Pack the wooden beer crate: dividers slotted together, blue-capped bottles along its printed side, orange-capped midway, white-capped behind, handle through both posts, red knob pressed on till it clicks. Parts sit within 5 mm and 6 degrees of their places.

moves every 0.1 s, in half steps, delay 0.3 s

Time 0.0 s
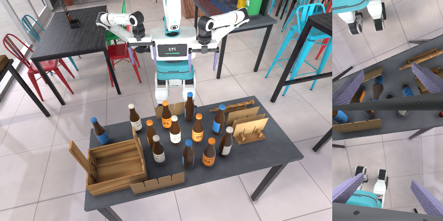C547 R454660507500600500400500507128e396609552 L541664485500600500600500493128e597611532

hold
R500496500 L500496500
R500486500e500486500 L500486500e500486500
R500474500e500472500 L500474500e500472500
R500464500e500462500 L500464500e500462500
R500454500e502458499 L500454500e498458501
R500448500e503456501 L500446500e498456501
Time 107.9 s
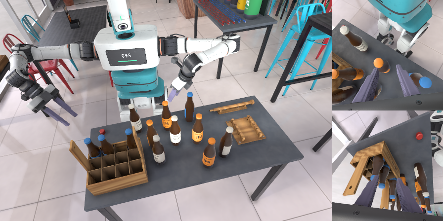C547 R377661395555582482533499595048e305613474 L498669437466591524561502579048e572619475

L547510530504512498500
L527514518504508498500
L513510507
L504504503
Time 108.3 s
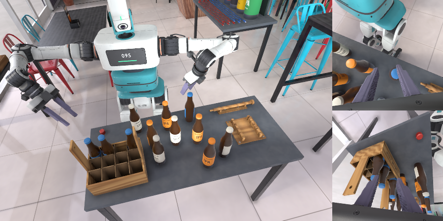C547 R377661395555582482533499595048e305613474 L515670448471591530573501568048e576626489

hold
hold
L499516498
L499532498
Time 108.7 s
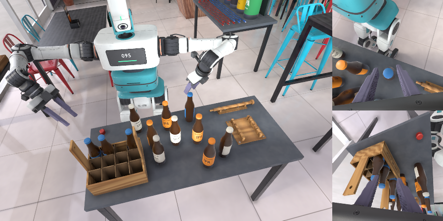C547 R377661395555582482533499595048e305613474 L519672451472590532576500565048e576627492

L500538500
L500536500
L500532500
L500526500
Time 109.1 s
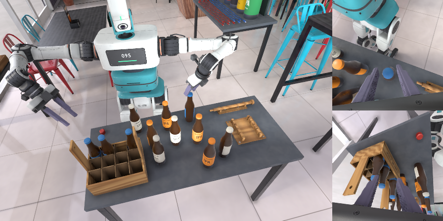C547 R377661395555582482533499595048e305613474 L519676451472590533576500565048e576627492

L500514500
hold
hold
L502500499499500498460
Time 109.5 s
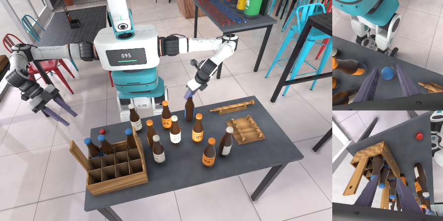C547 R377661395555582482533499595048e305613474 L519682451472590533576500565048e576628493

L502500499499500498460
L500500500500500500460
hold
hold
L500500500500500500471
